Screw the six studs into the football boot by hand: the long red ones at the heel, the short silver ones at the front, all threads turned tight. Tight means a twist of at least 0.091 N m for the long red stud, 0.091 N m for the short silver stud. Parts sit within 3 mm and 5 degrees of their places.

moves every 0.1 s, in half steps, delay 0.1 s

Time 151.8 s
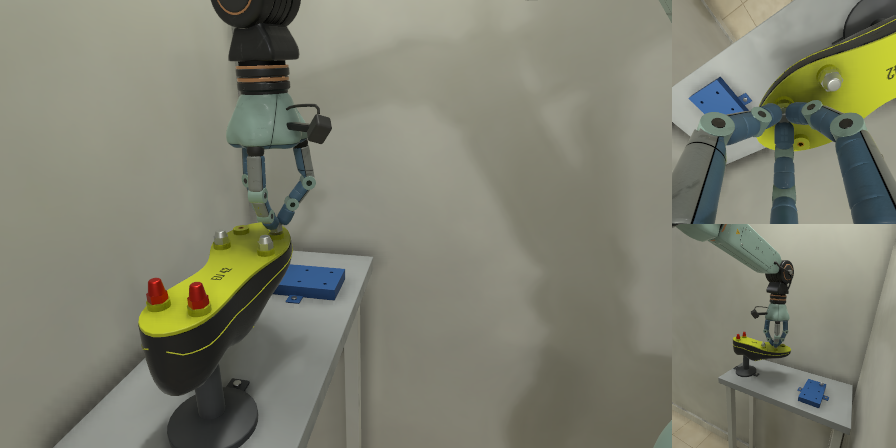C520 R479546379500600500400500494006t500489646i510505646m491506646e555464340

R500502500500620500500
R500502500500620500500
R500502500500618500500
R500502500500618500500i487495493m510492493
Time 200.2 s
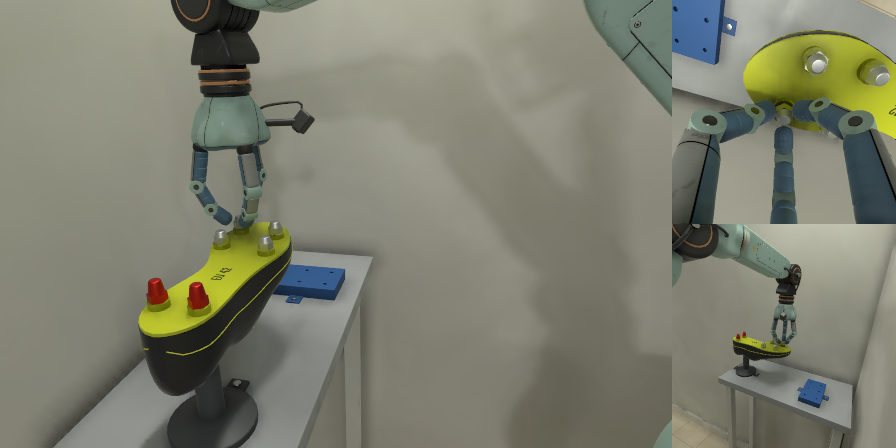C520 R467546384500600500480500402018t500483646i515508646m485508646e545473346

R500500500500382500500t500505500i496498500m504498500
R500500500500380500500
R500500500500388500500t500505500
R500500500500432500500t500500499i496498500
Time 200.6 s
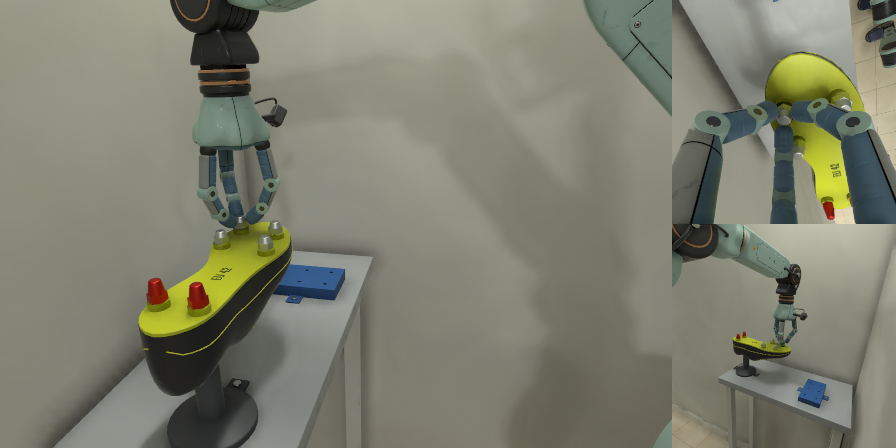C520 R467546384500600500564500423012t500487647i512507647m487507646e545473346

R500500500500478500500t500503498i497498498m503498498
R500500500500496500500t500505497i494496496m507497496
hold
R500500500500508500500m505497497
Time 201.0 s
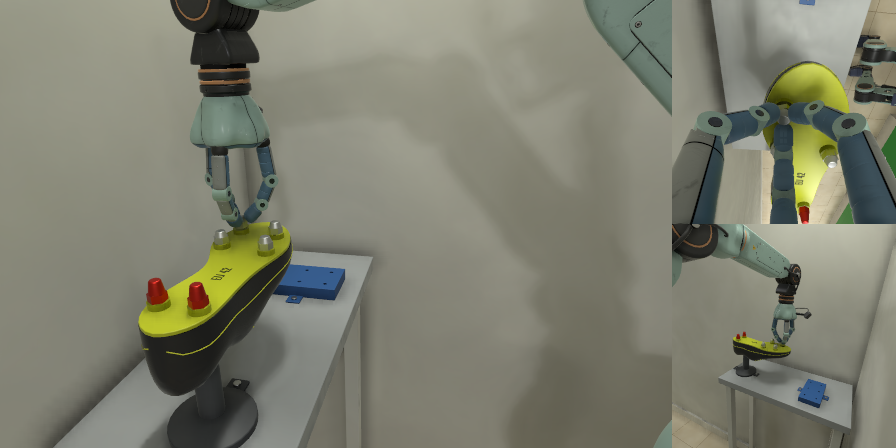C520 R467546384500600500578500437009t500488646i510506646m489506645e545473346

R500500500500550500500m505497498
R500500500500596500500
R500500500500616500500i495498498m504497498
R500500500500616500500
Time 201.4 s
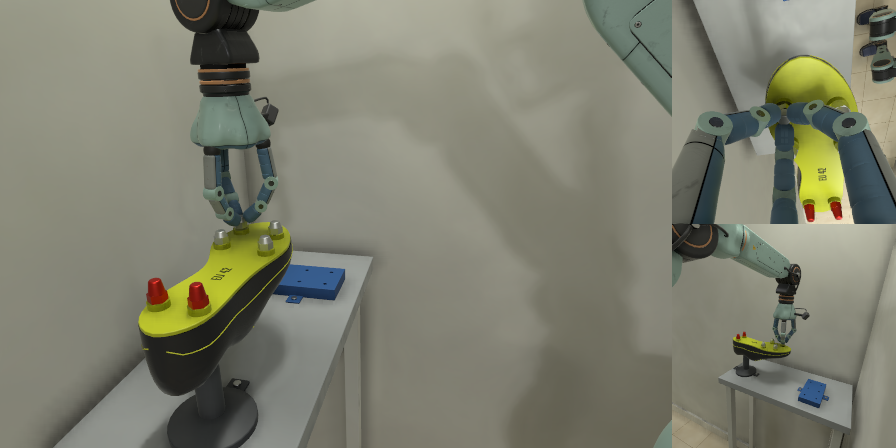C520 R467546384500600500549500413008t500488646i511505645m490507645e545473346

R500502500500618500500
R500502500501620502500i494499498m504496498
R500502500501620502500m503496498
R500502500500618500500
